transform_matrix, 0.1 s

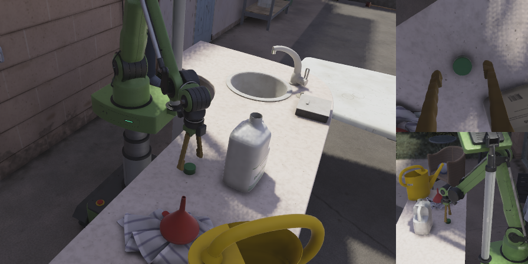R 371 490 51, 0 0 -100, -97 26 0, 89. Camera 1237 869 823, -76 -32 -56, -44 90 9
matrix: -0.262 -0.965 -0.003 0.371 -0.965 0.262 0.002 0.490 -0.001 0.003 -1.000 0.051; gripper: 0.089

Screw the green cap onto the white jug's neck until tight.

matrix: -0.262 -0.965 -0.003 0.370 -0.965 0.262 0.001 0.490 -0.001 0.003 -1.000 0.030; gripper: 0.058
